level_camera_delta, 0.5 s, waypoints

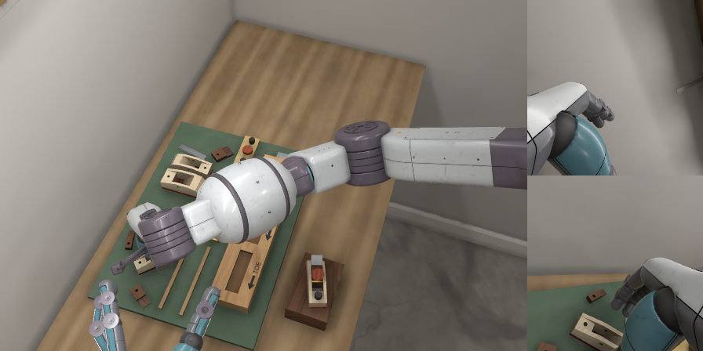R -231 1052 561, 0 100 1, -45 0 89, 62, tips 22 17 153, 30 99 154, 6 99 154. L -137 702 299, 5 -17 98, 100 -1 -5, 119, tips 22 14 152, 30 -130 154, 6 -130 154. Base. Camera 1130, 1 81 58, 100 -1 0

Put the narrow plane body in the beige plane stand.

R503551498500500500501t500500500i500500500m500500500 L500500500 B500500500
